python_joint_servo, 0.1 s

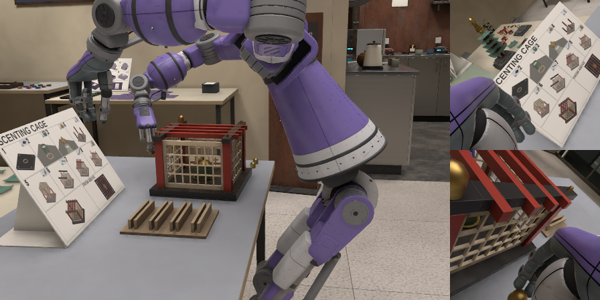R joints 116 44 -116 78 137 -66 -101, 486 -187 110, 0 0 -100, -43 90 0, 13, tips 15 32 125, 23 60 125, 6 59 125, -10 41 58. L joints 69 108 -38 119 111 -53 -10, 397 381 322, 0 0 -100, -91 42 0, 24, tips 15 -27 125, 24 -66 125, 6 -66 125, -10 -40 66. Torso joints 434. Base. Camera -23 1235 481, 17 -95 -25, -99 -17 -2
right.servo_j([2.023, 0.764, -2.030, 1.353, 2.391, -1.149, -1.757])
right.gripper.move(0.013)
right.move_thumb(0.015, 0.032, 0.125)
right.move_index(0.023, 0.060, 0.125)
right.move_middle(0.006, 0.059, 0.125)
right.move_ring(-0.010, 0.041, 0.058)
left.servo_j([1.211, 1.891, -0.668, 2.080, 1.929, -0.925, -0.173])
left.gripper.move(0.024)
left.move_thumb(0.015, -0.027, 0.125)
left.move_index(0.024, -0.066, 0.125)
left.move_middle(0.006, -0.066, 0.125)
left.move_ring(-0.010, -0.040, 0.066)
torso.move(0.434)
base.move(0.000, 0.000, 0.000)

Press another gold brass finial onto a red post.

right.servo_j([2.128, 0.795, -2.012, 1.388, 2.411, -1.157, -1.583])
right.gripper.move(0.000)
right.move_thumb(0.016, 0.040, 0.123)
right.move_index(0.023, 0.057, 0.124)
right.move_middle(0.006, 0.056, 0.123)
right.move_ring(-0.010, 0.042, 0.057)
